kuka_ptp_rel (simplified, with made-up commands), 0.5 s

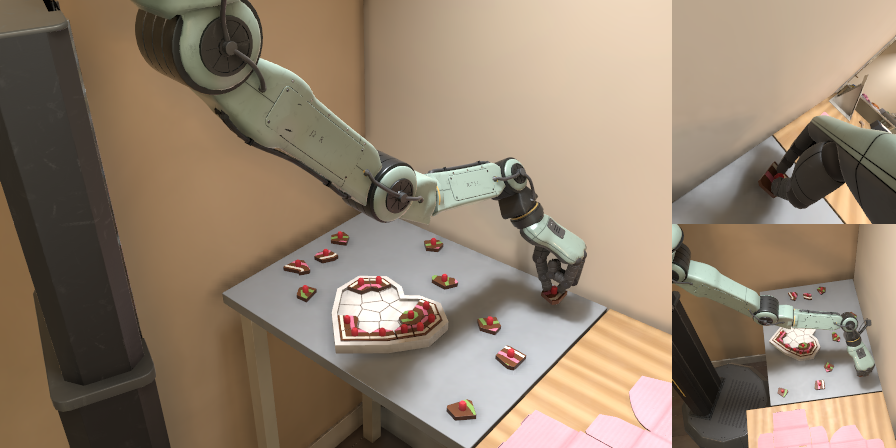R joints -14 38 41 -37 -65 76, 760 66 856, 0 0 -100, 64 -77 0, 0, tips 19 41 149, 22 68 150, 8 52 82, -13 48 73. Torso joints 775. Camera -115 -803 1719, 35 78 -52, 90 -43 -4

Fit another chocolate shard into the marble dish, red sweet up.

PTP_REL {A1 0.01, A2 0.31, A3 -1.17, A4 -0.24, A5 0.69, A6 0.55}
GRIP(0.0)
SET_thumb({thumb_x 0.0, thumb_y -1.5, thumb_z 0.5})
SET_index({index_x 0.0, index_y 1.4, index_z 0.6})
SET_middle({middle_x 0.0, middle_y 0.6, middle_z -0.9})
SET_ring({ring_x 0.0, ring_y 1.1, ring_z -1.0})
SET_torso({t1 41.6})
